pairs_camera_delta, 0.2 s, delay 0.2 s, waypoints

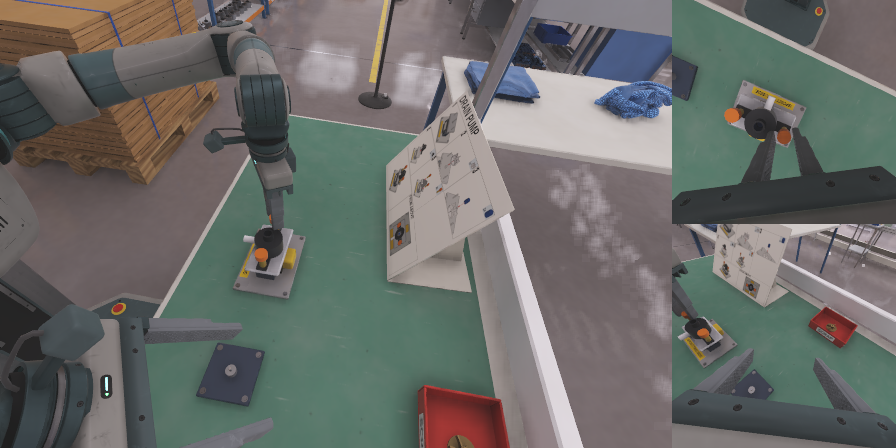R -113 184 366, 57 25 78, 46 69 -56, 110. L -130 -16 648, -8 65 75, -39 -72 58, 32. Base. Camera 590, 8 -66 -75

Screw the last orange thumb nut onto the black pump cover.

R: position x=+0 y=-1 z=-1 rotation rx=+0.0 ry=+0.0 rz=+0.0 | L: position x=+0 y=+0 z=+0 rotation rx=+5.1 ry=-40.0 rz=-46.2 | base forward=+0 left=+0 turn_left=+0.0
